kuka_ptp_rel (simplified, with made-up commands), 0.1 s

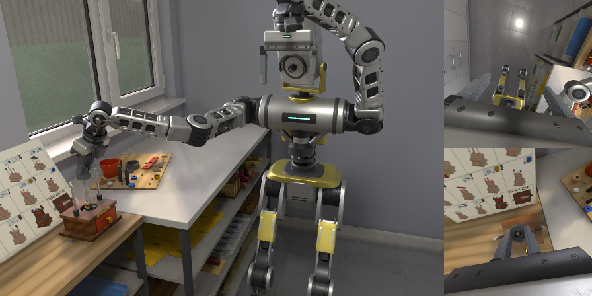R joints 88 8 66 51 92 83 33, 516 -598 207, 1 -48 -88, -100 -1 0, 25. L joints 147 -3 -116 42 -32 115 -134, 403 13 485, 0 0 -100, 0 -100 0, 110. Torso joints 358. Base. Camera 1306 192 624, -88 -35 -33, -36 93 -3

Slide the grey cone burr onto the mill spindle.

R: PTP_REL {A1 -1.31, A2 -0.34, A3 0.65, A4 0.70, A5 0.53, A6 -1.03, A7 0.07}
R: GRIP(0.0)
